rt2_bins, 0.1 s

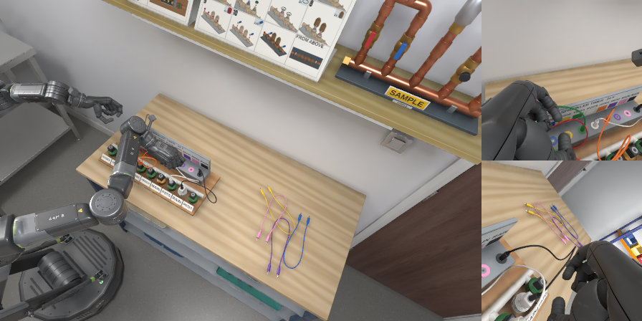R 592 -338 1054, -6 -24 -97, 44 -88 20, 14, tips 17 26 106, 17 67 108, 6 44 74, -10 40 66, -21 39 60. L 567 -39 1119, 5 -68 -73, -100 -8 1, 8, tips 18 -30 106, 18 -63 107, 7 -44 74, -10 -40 66, -21 -39 60. Base. Camera 226 -860 2035, 49 28 -83, 63 -77 10

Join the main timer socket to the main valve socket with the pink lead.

0 128 129 128 128 128 128 217 128 128 128 128 128 128 128 128 128 128 128 128 128 128 128 128 129 128 128 128 128 233 128 128 128 128 128 128 128 128 128 128 128 128 128 128 128 128 125 128
